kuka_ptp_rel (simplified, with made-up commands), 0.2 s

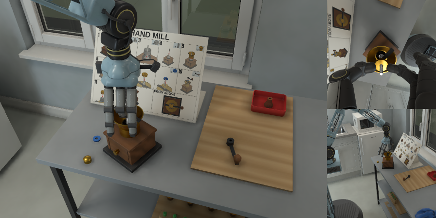R joints -32 33 -42 105 28 52 139, 696 2 189, 0 0 -100, -96 -29 -1, 25, tips 0 -26 158, 30 94 177, 0 23 160, -30 95 176. Torso joints 520. Base. Camera 107 -351 769, 70 28 -66, 35 -94 -3

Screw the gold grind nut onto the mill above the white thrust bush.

PTP_REL {A1 0.91, A2 -0.58, A3 1.29, A4 0.21, A5 -0.88, A6 -0.65, A7 -4.01}
GRIP(25.1)
SET_thumb({thumb_x 0.0, thumb_y -4.6, thumb_z 1.9})
SET_middle({middle_x 0.0, middle_y 7.4, middle_z 3.1})
